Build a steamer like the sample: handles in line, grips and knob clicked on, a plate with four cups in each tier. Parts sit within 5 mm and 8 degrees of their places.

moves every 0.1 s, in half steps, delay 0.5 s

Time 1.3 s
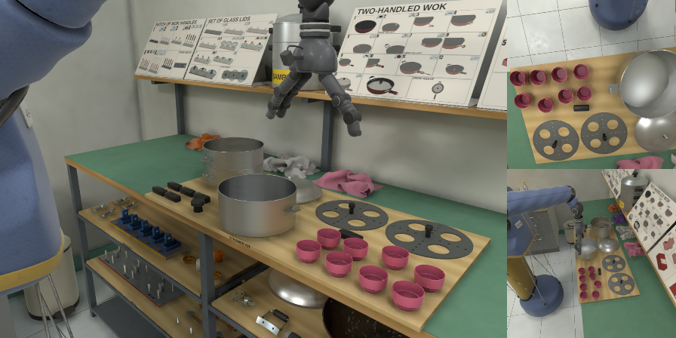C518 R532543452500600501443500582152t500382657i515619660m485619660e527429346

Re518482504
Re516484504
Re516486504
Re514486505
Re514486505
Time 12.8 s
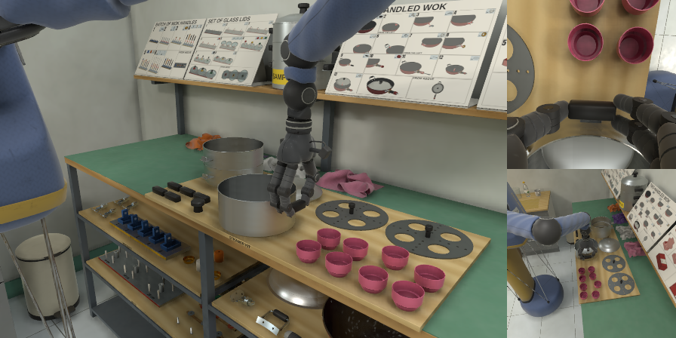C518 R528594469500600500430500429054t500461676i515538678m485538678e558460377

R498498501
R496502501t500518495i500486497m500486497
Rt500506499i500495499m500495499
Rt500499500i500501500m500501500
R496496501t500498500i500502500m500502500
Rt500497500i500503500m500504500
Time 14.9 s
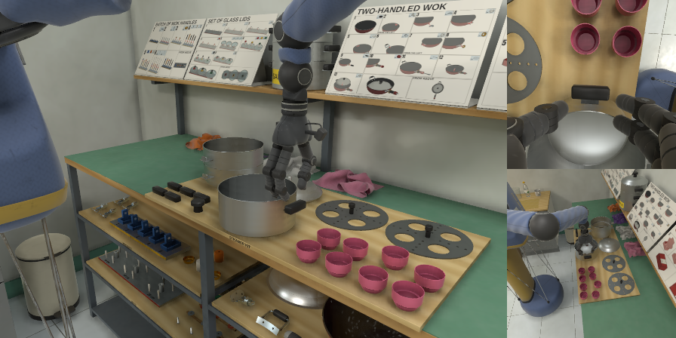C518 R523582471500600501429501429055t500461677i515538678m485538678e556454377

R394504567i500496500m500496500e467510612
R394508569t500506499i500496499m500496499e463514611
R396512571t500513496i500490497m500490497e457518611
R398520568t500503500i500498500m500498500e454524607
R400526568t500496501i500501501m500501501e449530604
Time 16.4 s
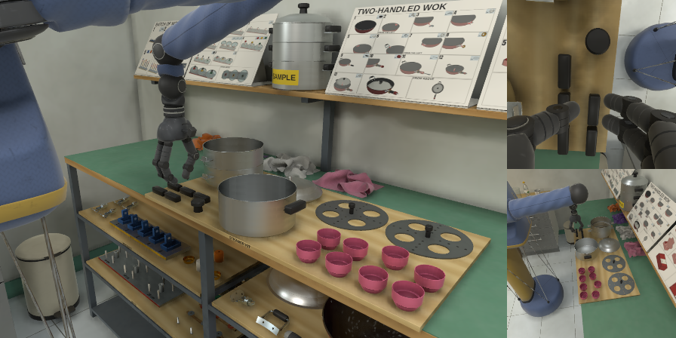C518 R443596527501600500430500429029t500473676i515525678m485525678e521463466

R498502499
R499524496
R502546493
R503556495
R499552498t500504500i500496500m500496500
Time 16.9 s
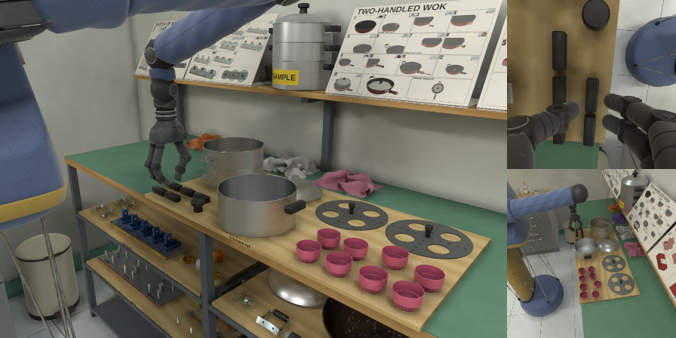C518 R438598530501600501430501429029t500473676i515525678m485525678e516466472

R498530499m500495500
R496508499t500504500i500496500m500495500
Rt500504500i500496500m500495500
Rt500500501i500501500m500499500
Rt500508497i500494498m500494498
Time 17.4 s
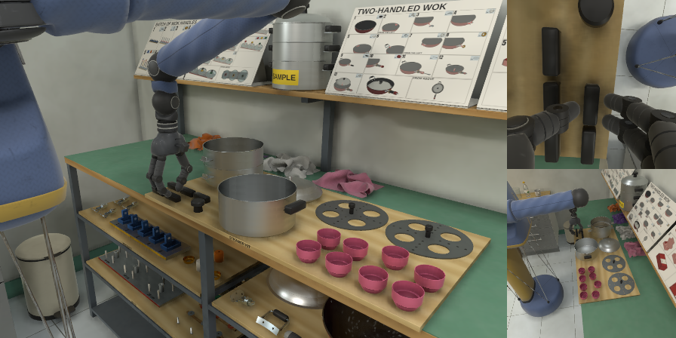C518 R439608529500600500430501429029t500473676i515525678m485525678e517473472

Rt500516494i500488496m500488496
Rt500520491i500484495m500484494
R498494501
R498478501t500519492i500485495m500484494e499482498
R499466496t500518493
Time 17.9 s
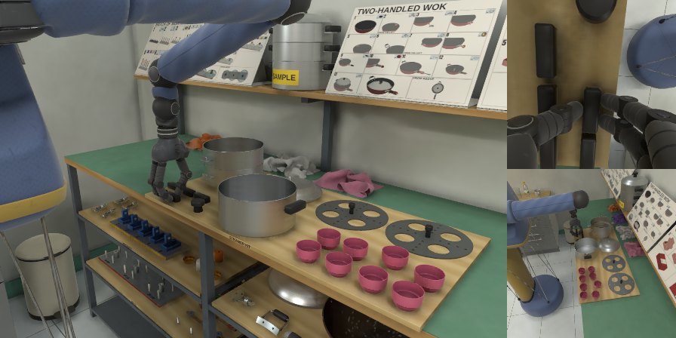C518 R439611529501600501430501429021t500477677i515521678m485520678e516476473

R504480476t500517493i500486495m500485494
R512502460
R512520466m500486495
R506522484t500512495i500490496m500489496
R498514494t500504499i500496499m500496499
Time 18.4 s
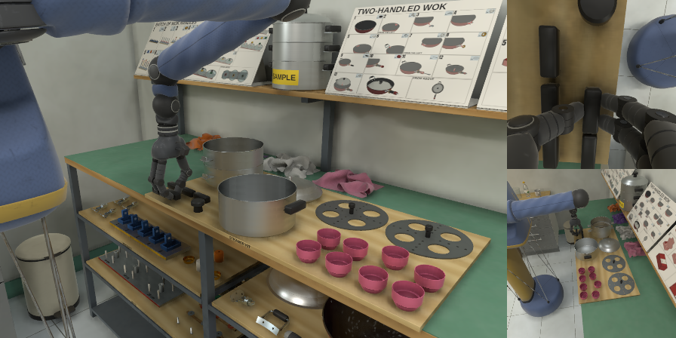C518 R439608529501600501430501429016t500480675i515519678m485519678e516474473

Rt500499500i500501500m500501500
Rt500498500i500502500m500502500
Rt500497500i500504500m500503500
Rt500497500i500504500m500504500
Ri500503500m500503500
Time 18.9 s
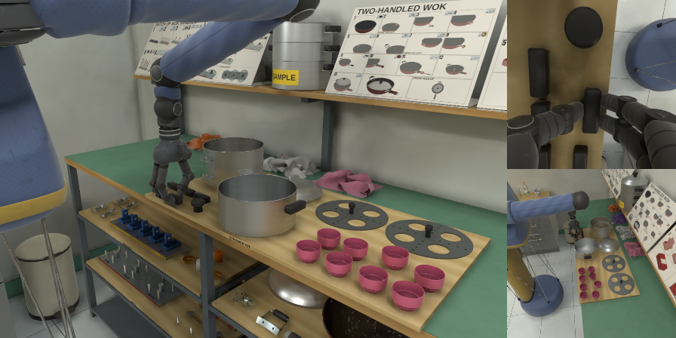C518 R442610523500600501430501429016t500480676i515519678m485519678e520475469

Ri500502500m500503500
R498496501t500498500m500502500
R498476501i500501500
R496454501500496500500t500495500i500504500m500504500
R485440514500468500500t500488500i500512500m500512500e487448505
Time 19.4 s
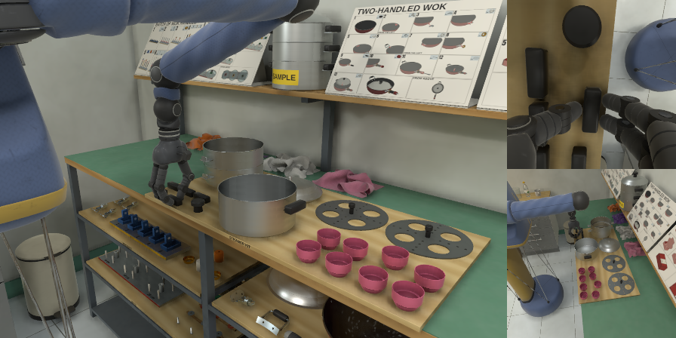C518 R442611522500600501430501429025t500476676i515523678m485523678e520475469

R475440529500436500500t500480500i500520500m500520500e468436521
R467460540499416498500
R466482542499408498500
R466492542498404501500
R466494542500402500500e453470533
R465500540500404500500e449468534
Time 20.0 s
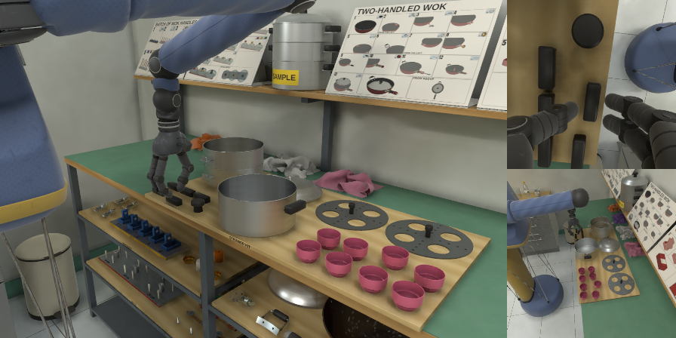C518 R441602523500600501438501422036t500470676i515528678m485528678e520468469

R466504538500408500500e447476535
R473504532500428500500e459484525
R479506522501450502500e472494518
R488504511502474501500
hold
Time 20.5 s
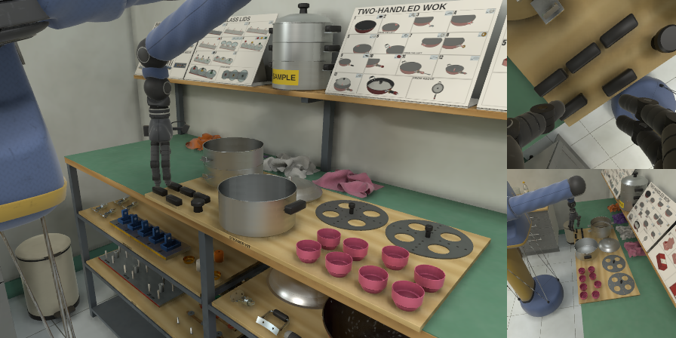C518 R432597535501600500519500402069t500453676i515545678m485545678e506457478

hold
hold
hold
hold
R498498499
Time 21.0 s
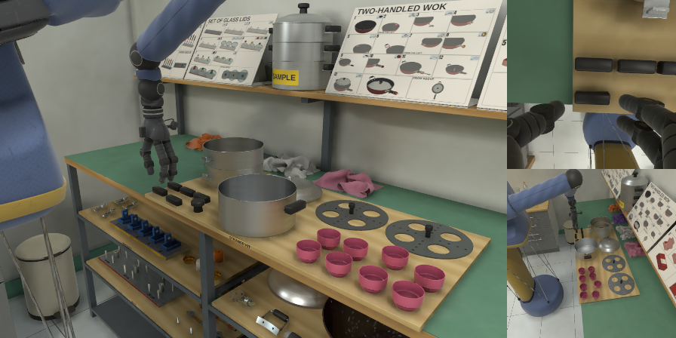C518 R426599542501600500571500429069t500453676i515545678m485545678e496452485

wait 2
R499522498
R499546498
R498556501
R497552503500500500500t500504500i500496500m500496500
R498530501t500512500i500488500m500488500
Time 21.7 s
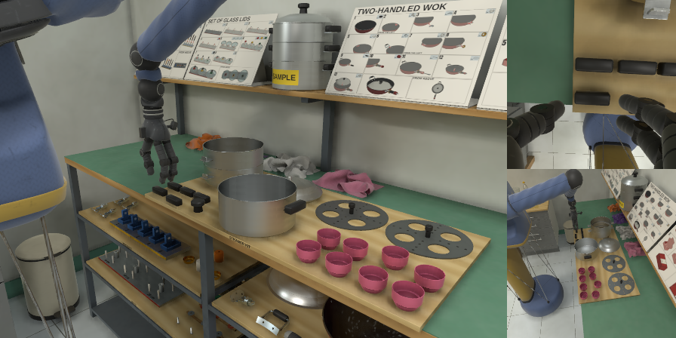C518 R426599542500600501571500429069t500453676i515545678m485545678e496452485

Rm500488500
Rt500501500i500499500m500499500
R498498499t500503499i500500499m500498499
Rt500507498i500497499m500496498
R498494501t500510498i500494499m500493499
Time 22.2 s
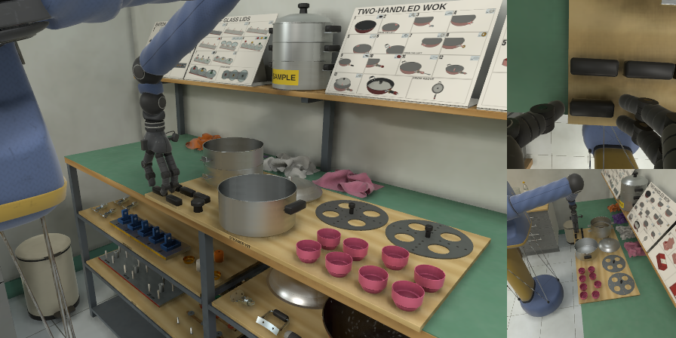C518 R427610542500600500571500429068t500454676i515545678m485545678e495461487

R500476500m500493499
R505456495499504498500t500510499i500493499m500491499
R528438482500526500500
R556434469500548500500e562466446
R580438458500566500500i500493499e575472433
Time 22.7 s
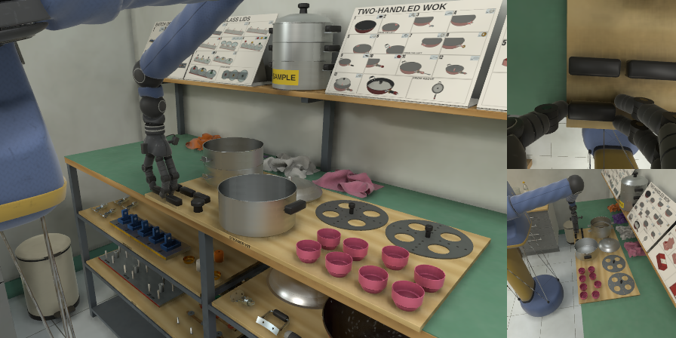C518 R427611542500600501571500429058t500459676i515539678m485540678e495462488

R589448454498574501500e582484425
R595452452498578501500e587490415
R593452453500580500500e581490413
R591454453499578498500e574488412
R591456453498578499500e568490412
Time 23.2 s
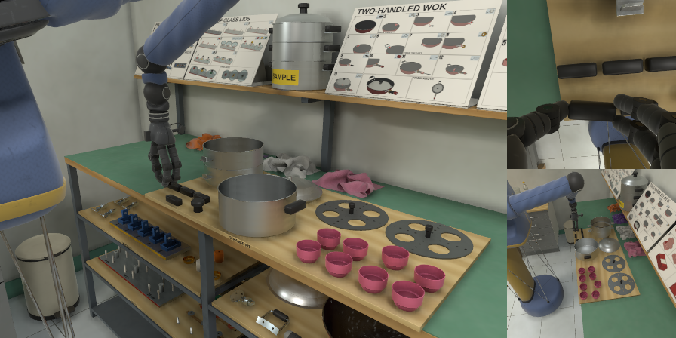C518 R433599539501600501556500417056t500460677i515538678m485540678e503454480

R591466453498578501500e564496411
R589476454498576501500
R571490463498560499500
R549502475498544499500
R522504490499522498500
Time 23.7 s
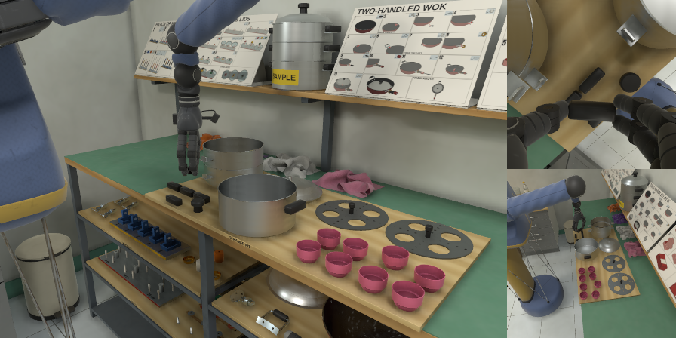C518 R459586526500600502486502401056t500460677i515538678m485539678e525449457

R504500499499506498500
hold
hold
R497516497500498500500
R498532494
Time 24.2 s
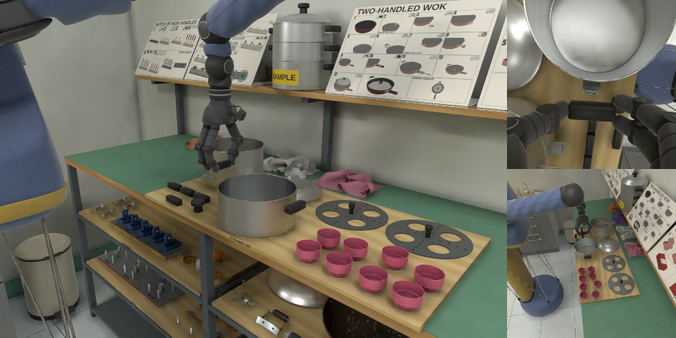C518 R480581515500600501431501427056t500460677i515538678m485539678e539450437

R499536496500498500500
R499532498e505522503
R498526499500498500500e503518503
R496516499e502514501
R496508499
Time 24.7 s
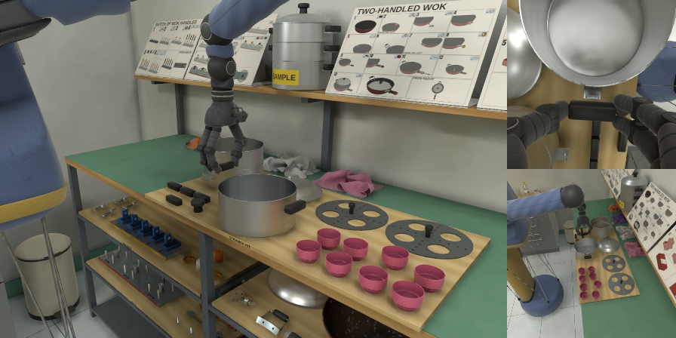C518 R481583514501600501430501429056t500460677i515538678m485539678e540452436

hold
hold
hold
R498504499t500513497i500492499m500490498
R498512499t500520495i500486498m500484497
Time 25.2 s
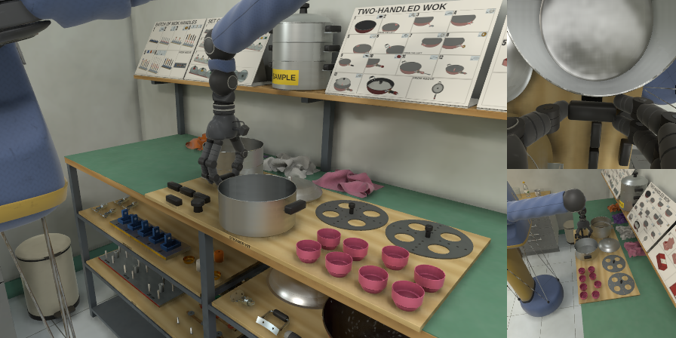C518 R482591514500600500431500428056t500460677i515538678m485539678e540457438

R498514499t500523493i500484497m500482496
R498512499t500524493i500483496m500481496
R498514499m500480496
R496516499i500485497
R495514497i500496500m500478496
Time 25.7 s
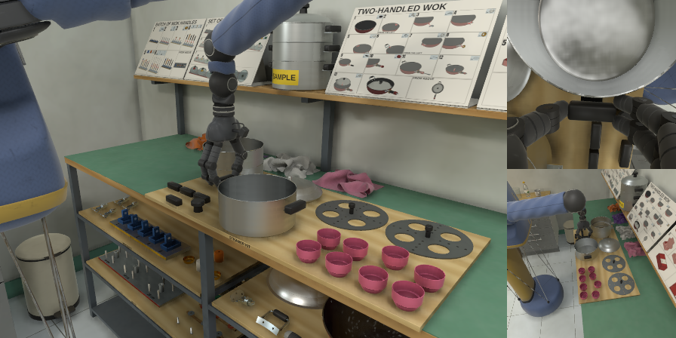C518 R482593514500600501431501428056t500460677i515538678m485539678e540458438

R495510497
R495500497
R495490497
R495484497
R496478499m500476494
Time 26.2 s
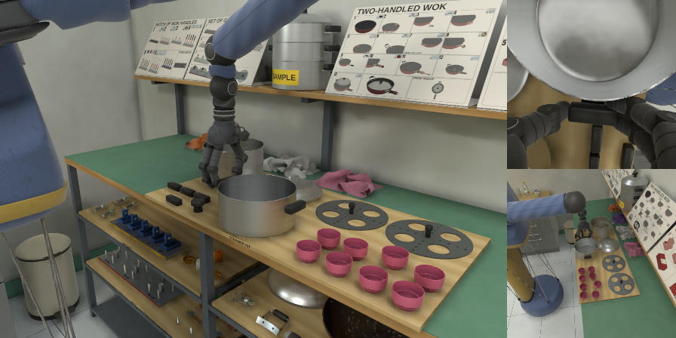C518 R482595514500600501431501428049t500462676i515528676m485540678e540460438

hold
R496488501
R496492501
hold
Rt500519495i500497499m500480496
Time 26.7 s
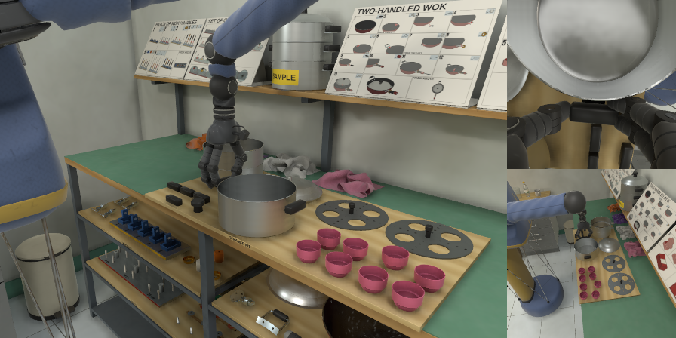C518 R482594514500600500431500428049t500464676i515529677m485541678e541459438

R496496499t500516496i500500499m500482496
R498498499500500500500t500511498m500487498
R498496499t500503500i500499500m500495500
Rt500499500i500500501m500499500
Rt500498500i500502500m500501500
Rt500497500i500503500m500502500
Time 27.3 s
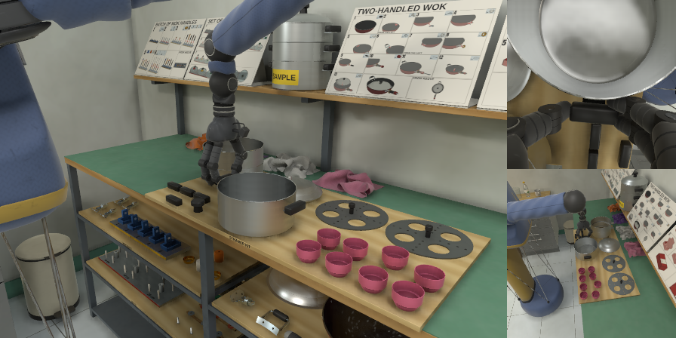C518 R482592514500600501431501428049t500464676i515529677m485541678e541458437

Rt500496499i500504499m500504499
Rt500493500i500514500m500506499
Ri500516500m500504499
Ri500515500m500501500
Ri500505500m500496500
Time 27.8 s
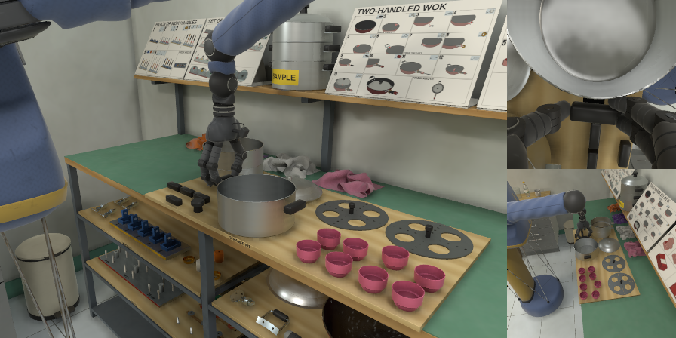C518 R482592514500600501431501427053t500461676i515531678m485544679e541458437

Ri500499500
hold
Ri500497501
hold
hold
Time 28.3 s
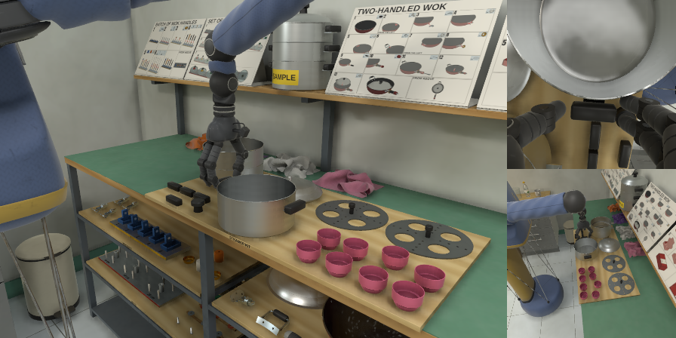C518 R482592513500600501431500428071t500455676i515548677m485548678e541458437

R492502500499504498500
R490506501499508498500t500504501i500496500m500496500
R492504502t500512501i500488500m500488500
R496500501t500512500i500488500m500488500
Rt500501500i500499500m500499500
Rt500503498i500498499m500498499
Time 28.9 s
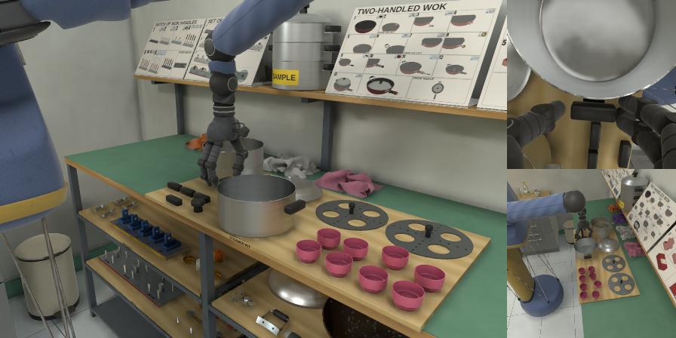C518 R482592513500600501431500428068t500454676i515545678m485545678e541458437

Rt500508497i500495498m500495498
Rt500510497i500493498m500493498
R498498501500498500500t500511498i500492498m500491498
R498498499500496500500m500491499
Rt500510499
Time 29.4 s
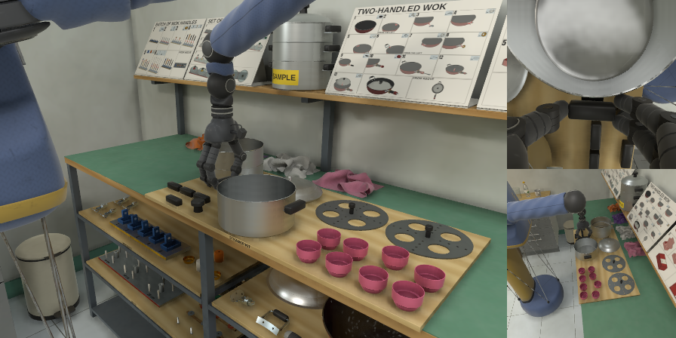C518 R481593514501600500429501430058t500459677i515539679m485540679e540459438

hold
hold
R498500501t500516496i500488498m500487498e500498500
R498504499t500523493i500483496m500482496
R498508499
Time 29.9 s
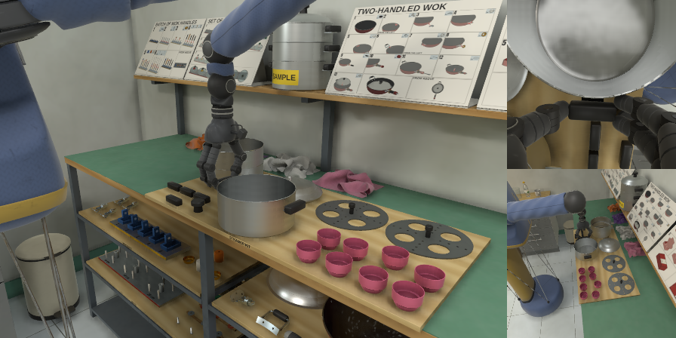C518 R481593514500600500430501429056t500461676i515539678m485540678e540459438

R498512499t500523494i500482496m500481496
R498514499m500480496
R498518499
hold
R498514499
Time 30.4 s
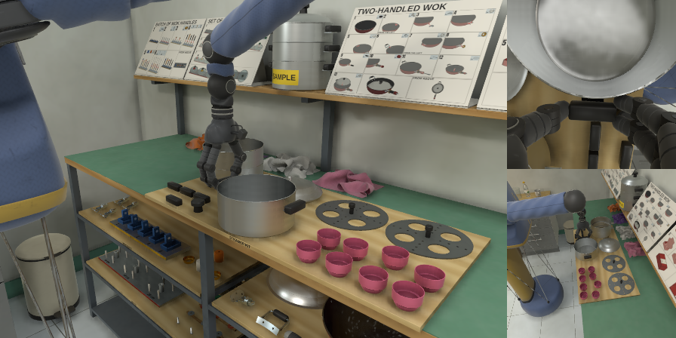C518 R481594514500600501430501429054t500462676i515538678m485539678e540458439

R498504499
R498494499
R498486499
R498480499
R496482499
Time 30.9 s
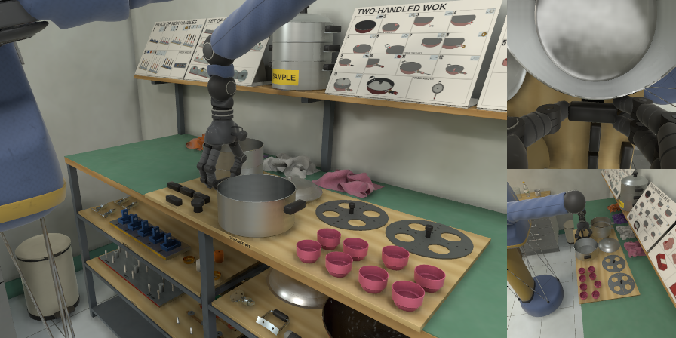C518 R481594514500600500430500429054t500462676i515538677m485539677e540459439

hold
hold
hold
hold
hold
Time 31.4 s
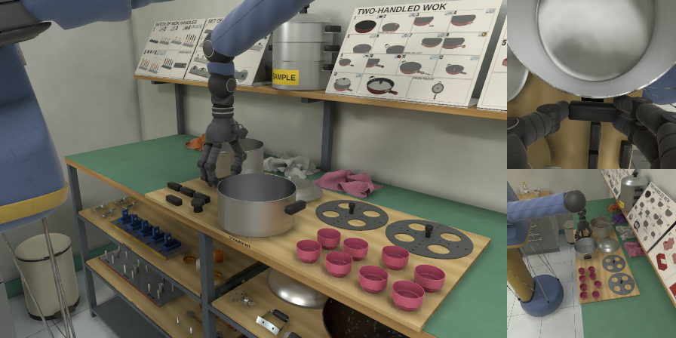C518 R481593513500600500430500429054t500461676i515538678m485539678e540458438

R496500499
R498506499t500518495i500487497m500486497
Rt500506499i500496499m500495499
Rt500499500i500501500m500501500
R498496499t500498500i500502500m500502500
Rt500497500i500503500m500503500
Rt500496500i500505500m500504500
